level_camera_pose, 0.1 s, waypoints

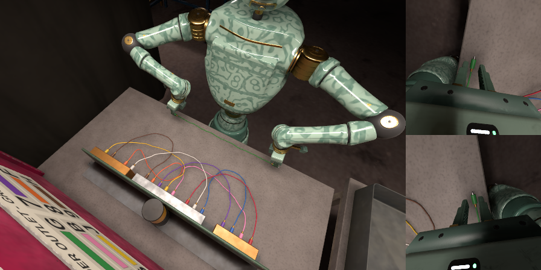R -127 801 642, -23 97 12, 51 1 86, 24. L 384 799 344, 22 97 -12, -50 1 -87, 24. Base. Camera 842, 3 85 52, 100 -4 0
R468700410477597512551501586024 L596700336522597488450501413024 B500500500

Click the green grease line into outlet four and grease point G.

R469705411478597513552501585024 L596704336522597488452500413024 B499499500
